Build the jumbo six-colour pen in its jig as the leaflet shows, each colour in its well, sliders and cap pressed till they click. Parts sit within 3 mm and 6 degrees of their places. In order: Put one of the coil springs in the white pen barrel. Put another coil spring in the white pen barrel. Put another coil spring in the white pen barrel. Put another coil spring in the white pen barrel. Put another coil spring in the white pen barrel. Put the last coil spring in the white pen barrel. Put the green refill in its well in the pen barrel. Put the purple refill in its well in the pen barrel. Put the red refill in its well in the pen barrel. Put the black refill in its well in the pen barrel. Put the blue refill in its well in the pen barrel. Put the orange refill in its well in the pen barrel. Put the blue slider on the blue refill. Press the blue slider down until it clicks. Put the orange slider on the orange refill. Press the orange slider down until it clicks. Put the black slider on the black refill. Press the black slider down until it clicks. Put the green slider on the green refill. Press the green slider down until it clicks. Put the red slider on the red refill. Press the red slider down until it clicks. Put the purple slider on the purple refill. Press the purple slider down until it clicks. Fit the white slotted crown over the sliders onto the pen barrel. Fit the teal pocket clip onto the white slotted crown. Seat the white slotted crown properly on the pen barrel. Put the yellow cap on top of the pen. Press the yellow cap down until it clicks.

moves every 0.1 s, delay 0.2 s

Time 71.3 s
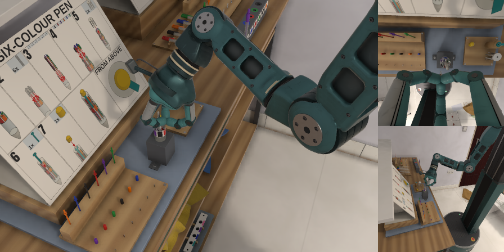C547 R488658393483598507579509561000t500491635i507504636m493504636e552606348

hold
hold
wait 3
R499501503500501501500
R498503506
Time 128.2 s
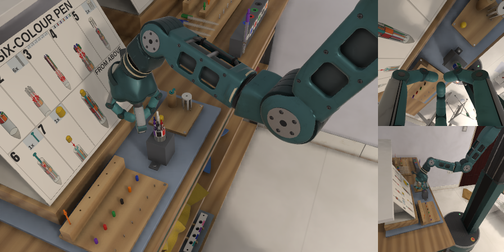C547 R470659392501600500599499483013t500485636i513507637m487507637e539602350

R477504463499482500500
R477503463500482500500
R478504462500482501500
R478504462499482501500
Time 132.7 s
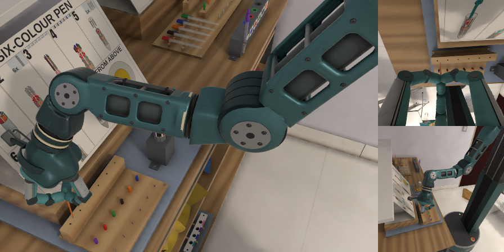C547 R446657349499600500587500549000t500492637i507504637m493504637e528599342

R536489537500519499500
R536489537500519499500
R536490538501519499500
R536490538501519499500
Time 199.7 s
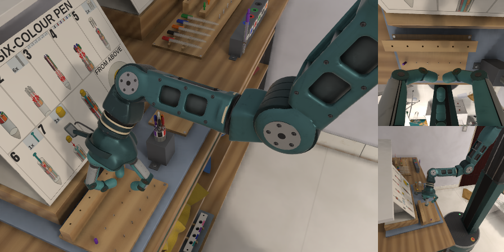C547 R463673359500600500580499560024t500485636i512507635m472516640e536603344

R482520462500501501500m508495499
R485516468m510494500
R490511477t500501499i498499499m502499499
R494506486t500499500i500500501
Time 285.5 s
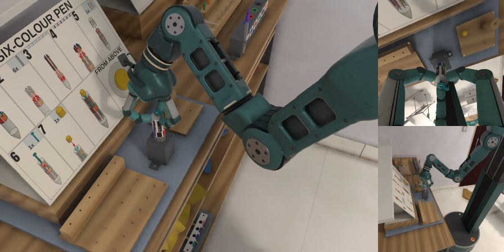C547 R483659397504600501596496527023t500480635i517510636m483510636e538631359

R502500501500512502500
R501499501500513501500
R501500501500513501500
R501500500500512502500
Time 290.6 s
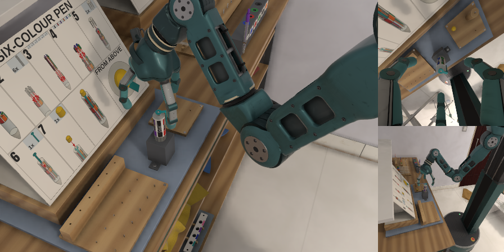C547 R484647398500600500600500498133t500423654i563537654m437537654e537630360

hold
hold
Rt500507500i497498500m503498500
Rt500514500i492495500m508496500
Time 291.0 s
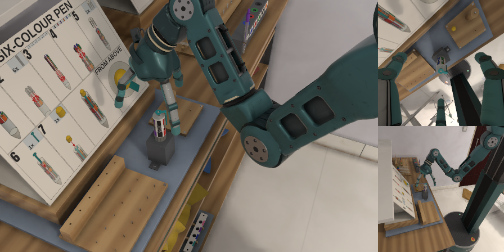C547 R484647398500600500600500498148t500416652i573542652m427542653e537630360

Ri489494500m510494500
Rt500509500i490494500m510494500
Rt500505500i490494500m509495500
Rt500504500i490494500m510494500
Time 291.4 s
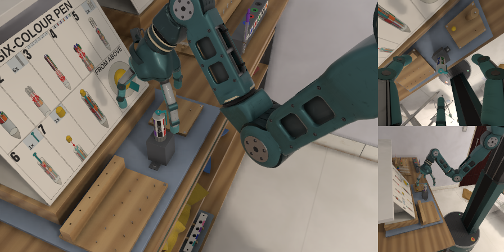C547 R484647398500600500600500498129t500429652i564537653m436537653e537630360

Rt500504500i491495500m510494500
Rt500505500i496498500m504498500
Rt500507500i497498500m504498500
Rt500498500i497498500
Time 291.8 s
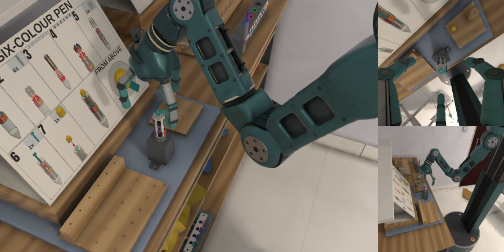C547 R484647398500600500600500498111t500434653i554531653m446531653e537630360

Rt500501501i491495500m508495500
Rt500501500i499500500m501499500
Rt500503500i499500500m501500500
Rt500504499i504502500m497502500
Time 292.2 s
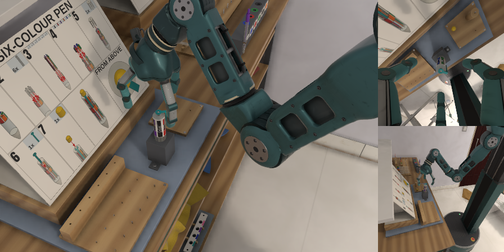C547 R484647398500600500600500498100t500437653i547527653m452528653e537630360

Ri497498500m503498500
Rt500508500i491495500m508495500
Rt500512500i490494500m510494500
Rt500511500i490494500m510494500
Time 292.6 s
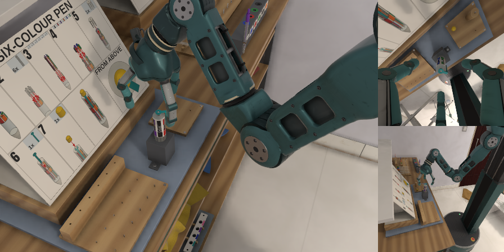C547 R484647398500600500600500498097t500441652i548528653m452528653e537630360

Rt500511500i490494500m510494500
Rt500512500i491495500m510494500
Rt500511500i495497500m505497500
Rt500505500i496498500m504498500
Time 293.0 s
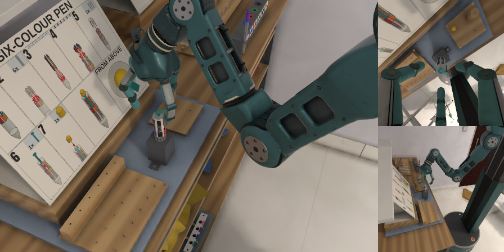C547 R484647398500600500600500498069t500455653i536521653m464521653e537630360

Ri497498499m503498499
Rt500504499i492496498m508495498
R501501501t500503500i498499500m503498500
R505503505500498500500t500509500i494497500m506497500
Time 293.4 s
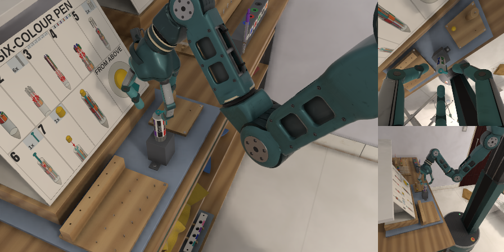C547 R484647398500600500600500498054t500463652i529517652m470517652e537630360

R509506510500496500500t500511500i492495501m508495501
R512512517500493500500t500512500i490494500m510494500
R512519523500491500500t500506500i496498500m504498500
R505529527500488500500t500504499i495497498m505497498
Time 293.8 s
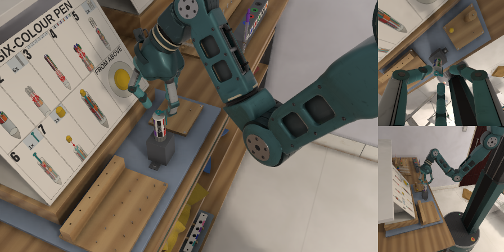C547 R486649401500600500600500502038t500473652i523513652m477513653e538630361

R496537530500486500500t500502500i498499500m502499500
R491542530500486500500i498499500m502499500
R489543530500486500500t500504499i495497498m506497498
R489541529501486500500t500502500i499499500m501499500
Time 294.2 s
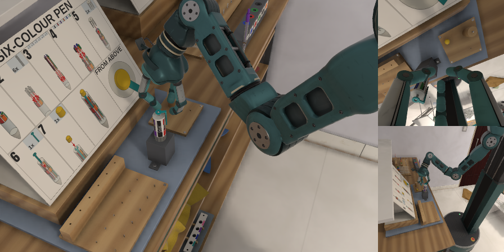C547 R487665414500600499597500523025t500479652i518510652m482510652e539628367

R490536525501488501500t500502499i498499499m502499499
R493526518501492501500t500504498i495497498m505497498
R496515511501495500500t500500501i501500500m500500501
R498506505t500503500i497498499m504498499
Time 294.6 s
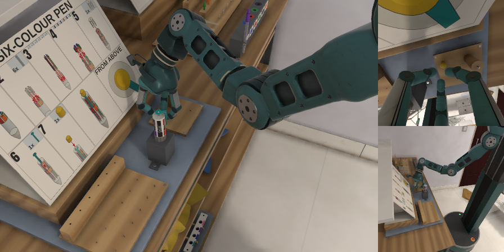C547 R483679424500600499592500538020t500481652i516509651m485509651e536622375

Rt500505498i494496497m507496497
Rt500499500i501501501m499500500
Rt500497501i504502502m495503502
hold
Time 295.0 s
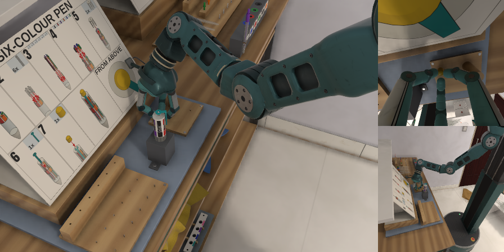C547 R482681426500600500591500541009t500486650i511506649m491505649e534619378

Ri503502502
R500501499
R499504500
R499507500
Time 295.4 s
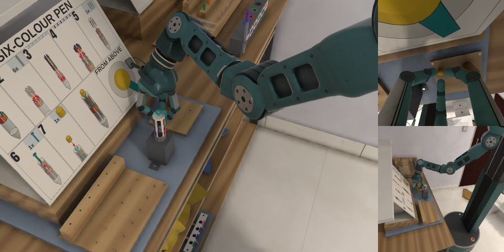C547 R482681426500600500591500541021t500481652i516509652m484509652e534619378

R499507500
R499507500
R499504500
hold
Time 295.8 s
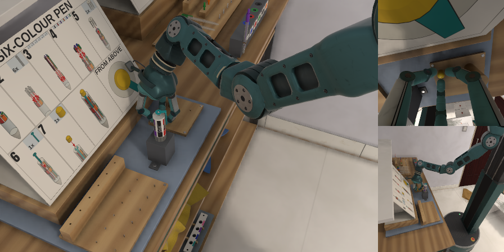C547 R481685426500600500591500541021t500481652i516509652m484509652e533619378

hold
Rt500502500i498499500m502499500
Rt500504500i496498500m504498500
hold
Rt500504500i496498500m504498500
Rt500504500i496498500m504498500
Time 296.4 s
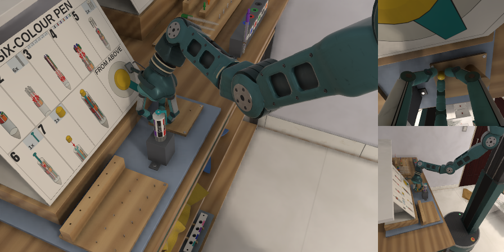C547 R481685426500600500591500541016t500484652i514508652m486508652e533619378

Rt500499500i499499500m501499500
R500501500t500503498i495497497m505497497
Rt500505497i493496495m507496495
Ri493496496m507496496
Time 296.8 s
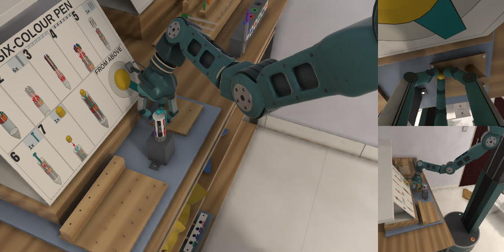C547 R481685426500600500591500541014t500485653i513508653m487507653e533619378

Rm506497497
Rt500504498
hold
R500499500
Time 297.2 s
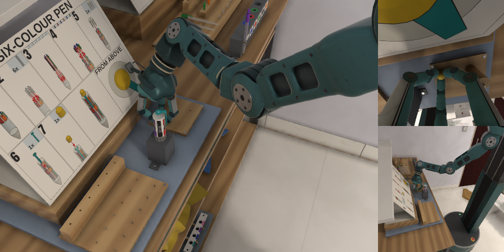C547 R481685426500600500591500541012t500486652i512507652m488507652e533619378

R500494500
R500488498500501500500
R503480492500504500500
R505472485500507500500
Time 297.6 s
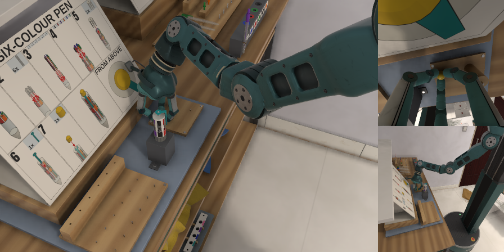C547 R481683426500600500591500541012t500486652i512507652m488507652e533619378

R507464478500509500500
R509460473499510500500
R510459471499511500500
R510459471499511500500
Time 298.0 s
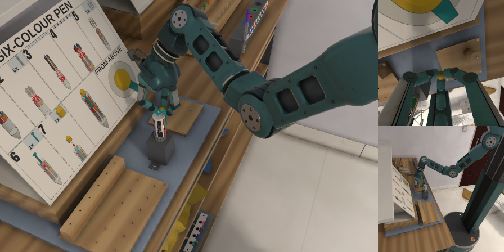C547 R484670419500600501595500531012t500486652i512507652m488507652e537625372

R509460470499511499500
R509464470499510499500
R507474470500509499500
R505484472500508500500
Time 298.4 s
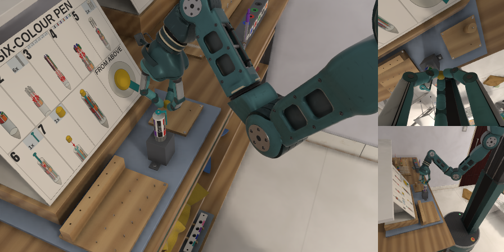C547 R489651405500600500599500513012t500486652i512507652m488507652e540630363

R502493478499506500500
R501499485499504499500
R500500493
R500500498
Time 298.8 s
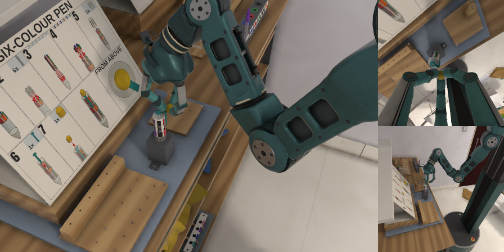C547 R490647396500600500600500504012t500486652i512507652m488507652e541632359

hold
hold
hold
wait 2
R497501502
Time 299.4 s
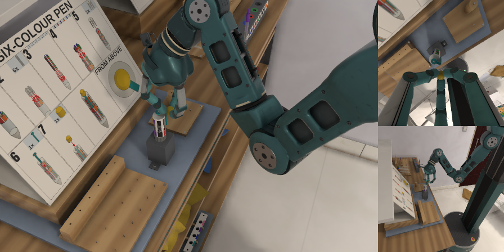C547 R491647394500600500600500503012t500486652i512507652m488507652e541632358

R493501503
R488502505
R486503507
R487502506501500501500
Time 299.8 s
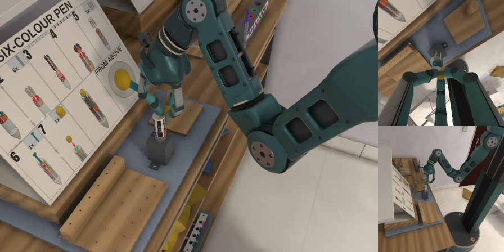C547 R489647395500600500600500503012t500486652i512507652m488507652e540632358

R491501504
R496502502
R499504501i495496497m505496497
R500506500
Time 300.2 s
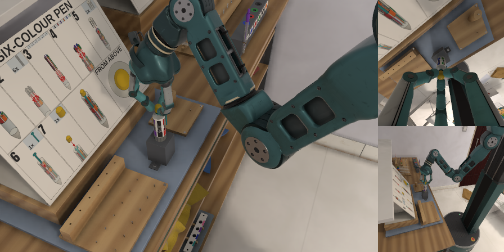C547 R484648398500600501600500504012t500486652i512507652m488507652e538630360

R500505500
R500503500
hold
Ri495496497m505496497
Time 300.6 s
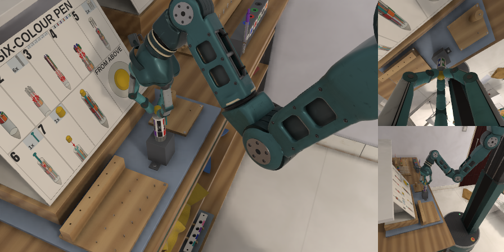C547 R483650398499600501600501503012t500486652i512507652m488507652e538631359

Ri495496498m505496498
Rt500507497i492494496m508494496
R501501500t500515492i482488488m518488488
Ri482488488m518488488
Rt500505498i494496497m506496497
Rt500499500i501501500m499501500
R500500499t500498500i502501500m498501500
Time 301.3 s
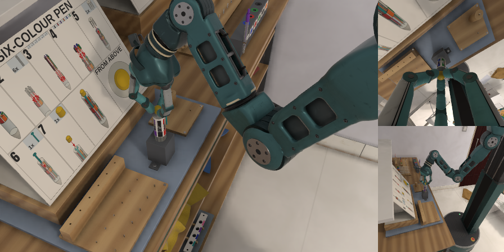C547 R484650398499600501600501503010t500486651i512507651m489507651e538631359

Rt500497500i502501500m498501500
R500501500i502501500m498501500
R500500500
R500494500t500499500i502501500m498501500
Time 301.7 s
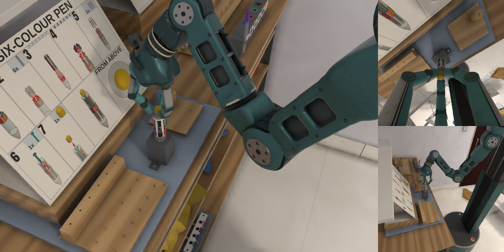C547 R484650398500600501600500504016t500483652i514508652m486508652e538631359

R500488500t500499501i502501501m498501501
R500487500t500498501
R501488500499500499500
hold
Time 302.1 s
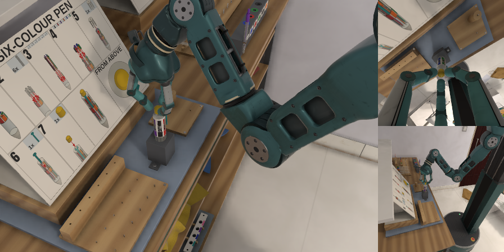C547 R484647398500600501600500504020t500482652i516509652m484509652e537630360

R500497500
hold
Rt500505500i496497500m504497500
hold
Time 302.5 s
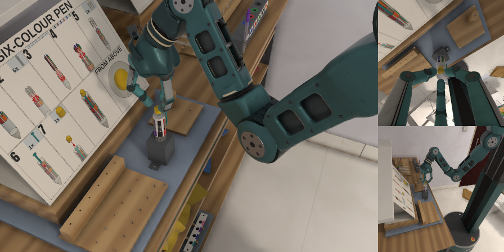C547 R484644398500600500600500504021t500481652i516509653m484509653e536629362

Rt500505500i495497500m505497500
Rt500505500i495497500m505497500
Rt500505500i495497500m505497500
Rt500505500i495497500m505497500
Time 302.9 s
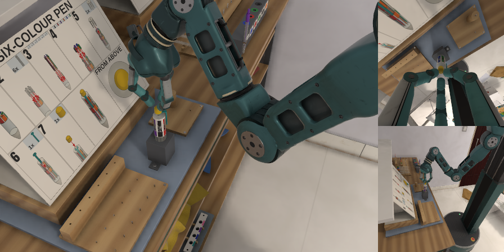C547 R484644397500600500600500504010t500487653i511507653m489507653e536629362

Rt500505500i495497500m505497500
Rt500505500i495497500m505497500
Rt500504498i494497497m506497497
Rt500505497i493496496m507496496
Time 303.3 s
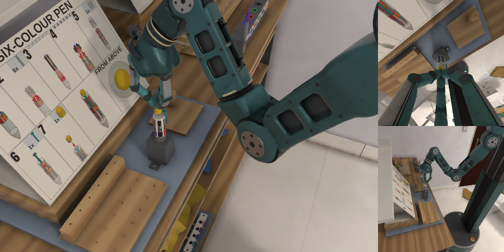C547 R484644397500600500600500504000t500492653i507504654m493504654e536629362

Rt500506497i493496496m507496496
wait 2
R500504500
R500507500
R500507500
R500506500
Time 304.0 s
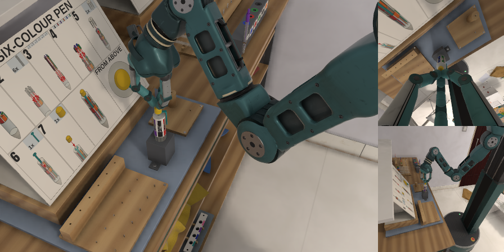C547 R484645397500600500600500504000t500492653i507504654m493504654e536629361

R501508500t500508496i490494494m510494494
R501511500
R500512500
R501515500
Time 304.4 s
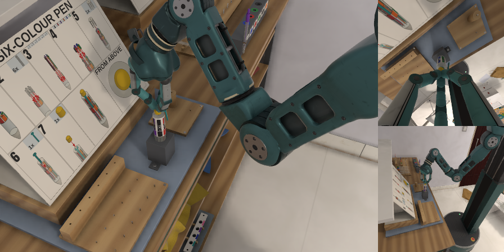C547 R484647398500600500600500504000t500492653i507504653m493504653e537630360

R501518500499500499500
R500521500
R500524499m510494495
R500526499
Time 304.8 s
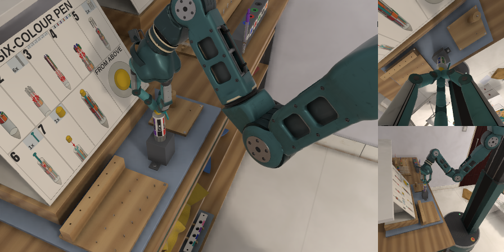C547 R484647398498600502600502504000t500492653i507504653m493504653e538630360

R500526500
hold
hold
R500522500
R500517500
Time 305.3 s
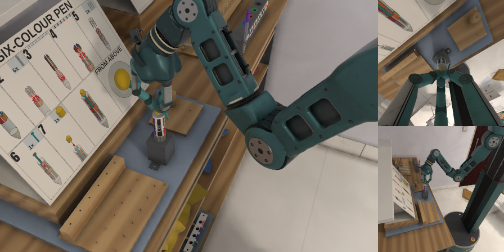C547 R484647398497600502600503504000t500492653i507504653m493504653e538630360

R500511500
R500504500t500507497i491495496m509495495
R500496500t500495500i502501499m498501499
R499488502t500472502i523514502m477514501
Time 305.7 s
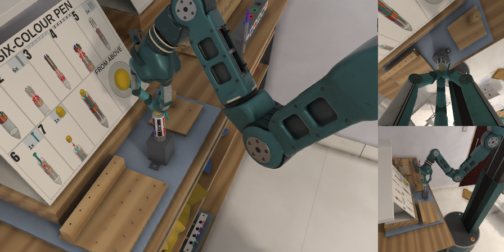C547 R484647398499600501600501504000t500492653i507504653m493504653e537630360

R494483511t500461500i536521500m465520500
R489482520t500461499i534520500m466519500
R489487520i524514498m476514498
R492493514
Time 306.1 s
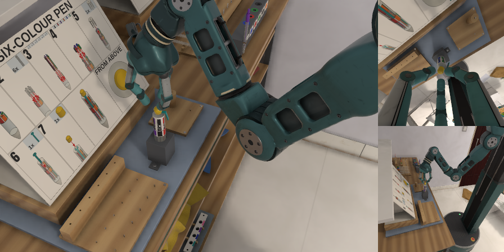C547 R482642401500600500600500503053t500463654i529517655m471517654e533626366

R496497507i505503499
hold
hold
hold
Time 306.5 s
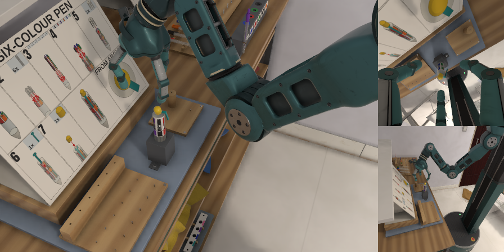C547 R479639406500600500600500504090t500447652i546527653m454527652e530623369

hold
hold
hold
hold
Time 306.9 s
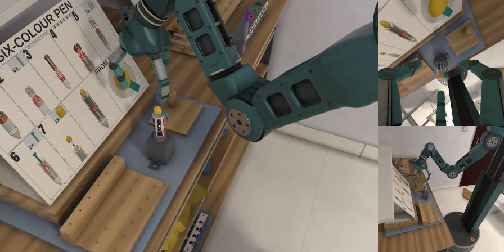C547 R479639406500600500600500504090t500447652i546527652m454527652e530623369

R501502497502502500500t500503500i498499500m503499500
R501504495505503499500t500509500i493496500m507496500
R502505493507503499500t500512500i490494500m511494500
R502506492507503498500t500512500i490494500m510494500
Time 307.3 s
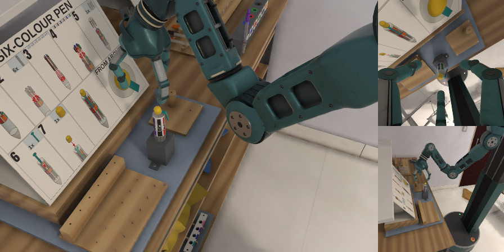C547 R479640405501600503600499501085t500450652i544526652m456526652e531625367

R502506492507503498500t500512500i490494500m510494500
R502505492508504499500t500512500i490494500m510494500
R503506492508504499500t500512500i489494500m510494500
R503506492508503498500t500512500i489494500m510494500
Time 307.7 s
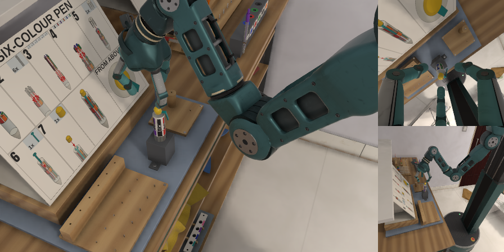C547 R480642403503599513600498497060t500463652i534520653m466520652e532627362

R502506492508503498500t500507500i489494500m510494500
R502506492507504499500t500505500i495497500m504498500
R502506493507504499500t500503500i495497500m504497500
R502505493507503498500t500504499i496498498m504498498
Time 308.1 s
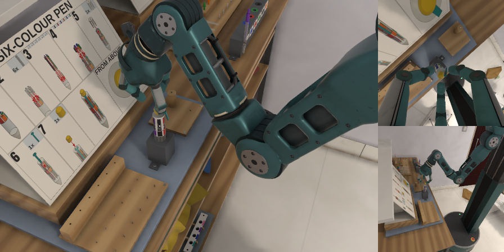C547 R482644399506597525599497490032t500476652i521512653m478512653e536632353

R502505493507503498500t500510496i487493494m513493494
R502505494506503499500t500501499i498499499m501499499
R501503496t500505498i493496497m506496498
R500501499501500500500t500495502i506503503m495503503
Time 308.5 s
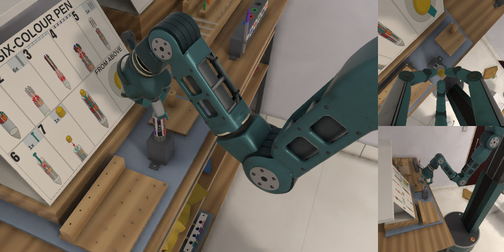C547 R483646397509593535599496485015t500483650i513507649m486508649e538634348

R500500500
Rt500496502
hold
hold
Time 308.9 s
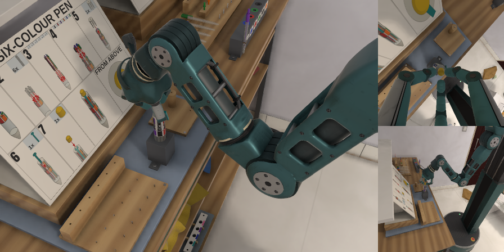C547 R483647396509593536599496485025t500479652i517510652m482510652e539634347

R500502501t500498500i502501500m498501500
R500504502
R501506502
R501506502500500499500
R501506502
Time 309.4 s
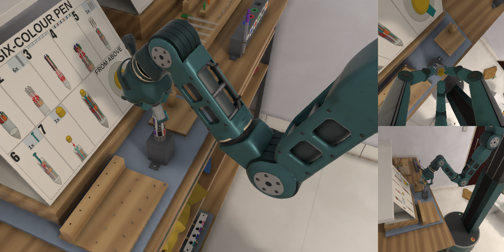C547 R483648397509593535599496485029t500477652i519511652m480511652e539634347

R500505502
hold
hold
Rt500502500i498499500m501499500
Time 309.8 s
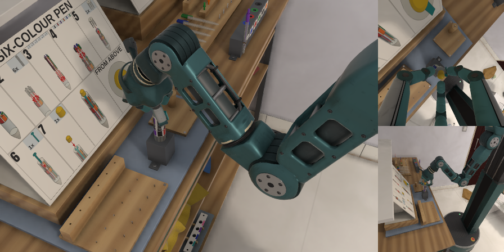C547 R483650397510593535599495485030t500477652i520511652m480512652e540635347

Rt500504500i497498500m503498500
Rt500504500
Rt500504500i496498500m503498500
Rt500504500i496498500m503498500
Rt500504500m503498500
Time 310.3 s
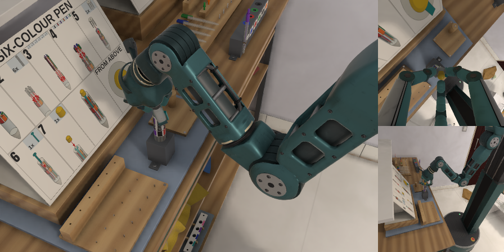C547 R483650397510593535599495485023t500481652i517510652m482510652e540635347

Rt500504500i496498500m503498500
Rt500504500i496498500m503498500
Rt500504500i496498500m503498500
Rt500501500i499500500m501500500
